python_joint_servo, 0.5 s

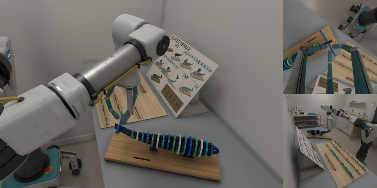R joints 132 66 -106 96 -73 107 118, 489 -343 1003, -8 2 -100, -4 100 2, 20, tips 0 -16 200, 15 9 200, -14 8 199. Torso joints 226. Base. Camera 386 -779 1429, 29 76 -59, 95 -32 5
arm.servo_j([2.309, 1.154, -1.850, 1.674, -1.267, 1.860, 2.058])
arm.gripper.move(0.020)
arm.move_thumb(0.000, -0.016, 0.200)
arm.move_index(0.015, 0.009, 0.200)
arm.move_middle(-0.014, 0.008, 0.199)
torso.move(0.226)
base.move(0.000, 0.000, 0.000)

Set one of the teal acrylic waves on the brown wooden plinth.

arm.servo_j([2.333, 1.051, -1.834, 1.619, -1.205, 1.887, 2.064])
arm.gripper.move(0.046)
arm.move_thumb(0.000, -0.029, 0.200)
arm.move_index(0.025, 0.014, 0.199)
arm.move_middle(-0.025, 0.015, 0.199)
